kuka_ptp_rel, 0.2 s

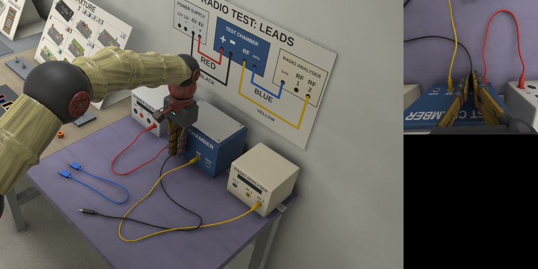R joints -13 34 20 62 0 64 10, 739 166 54, 0 0 -100, -5 100 0, 10. Torso joints 64. Camera 100 -492 918, 56 50 -66, 72 -69 9

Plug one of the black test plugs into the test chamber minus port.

PTP_REL {A1 0.06, A2 1.20, A3 -0.55, A4 -1.26, A5 0.01, A6 0.66, A7 -0.06}
GRIP(0.0)
